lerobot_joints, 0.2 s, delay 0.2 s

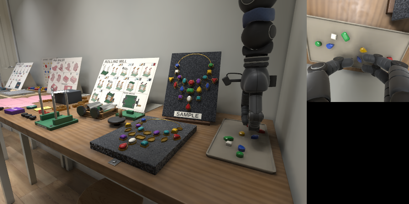R joints 6 97 -121 89 22 6 146, -148 -912 42, -5 -3 -100, 55 -83 0, 20, tips 0 -22 159, 15 20 160, -15 21 160. Torso joints 946. Base. Camera -388 -424 228, 84 -50 -23, -51 -86 -1
{"j1.pos": 6.0, "j2.pos": 96.7, "j3.pos": -120.8, "j4.pos": 88.7, "j5.pos": 22.0, "j6.pos": 6.0, "j7.pos": 146.0, "grip.pos": 13, "thumb_x.pos": 0.0, "thumb_y.pos": -22.4, "thumb_z.pos": 158.8, "index_x.pos": 15.2, "index_y.pos": 20.3, "index_z.pos": 159.8, "middle_x.pos": -15.2, "middle_y.pos": 20.6, "middle_z.pos": 159.9, "t1.pos": 945.8, "forward.pos": 0.0, "left.pos": 0.0, "turn_left.pos": 0.0}

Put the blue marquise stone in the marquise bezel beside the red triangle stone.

{"j1.pos": 5.8, "j2.pos": 95.4, "j3.pos": -121.7, "j4.pos": 86.3, "j5.pos": 22.9, "j6.pos": 6.6, "j7.pos": 150.1, "grip.pos": 13, "thumb_x.pos": 0.0, "thumb_y.pos": -22.9, "thumb_z.pos": 159.5, "index_x.pos": 15.2, "index_y.pos": 20.2, "index_z.pos": 159.9, "middle_x.pos": -15.2, "middle_y.pos": 20.5, "middle_z.pos": 159.8, "t1.pos": 945.8, "forward.pos": 0.0, "left.pos": 0.0, "turn_left.pos": 0.0}
